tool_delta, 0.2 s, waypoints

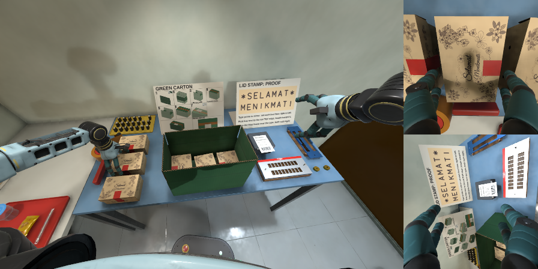R 341 298 335, 3 77 64, -4 64 -76, 104, tips 18 -60 131, 19 60 131, -19 60 131, -19 -60 131. L -406 594 340, 1 100 0, 13 0 -99, 112, tips 18 65 131, 19 -65 131, -19 -65 131, -19 65 131. Base. Head 6 49. Camera 671, 0 75 66, 100 0 0

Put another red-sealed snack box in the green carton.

R500500500500500500499i500500501m500500501r500500500 L500500516501500499483t500488500i500512500m500512500r500489500 B500499499 E501500
